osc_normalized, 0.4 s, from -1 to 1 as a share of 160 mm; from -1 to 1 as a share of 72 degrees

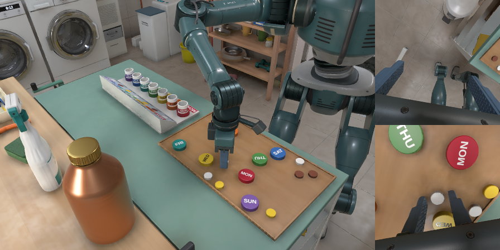R 502 -223 23, -1 0 -100, 95 31 -1, 37. L 446 242 235, 0 0 -100, 0 -100 0, 110. Base. Camera 1046 -31 596, -69 -38 -62, -45 89 -5

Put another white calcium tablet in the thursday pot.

[0.000, 0.000, 0.000, 0.000, 0.000, 0.000, 0.47, 0.000, 0.000, 0.000, 0.000, 0.000, 0.000, -1.00, 0.000, 0.000, 0.000]
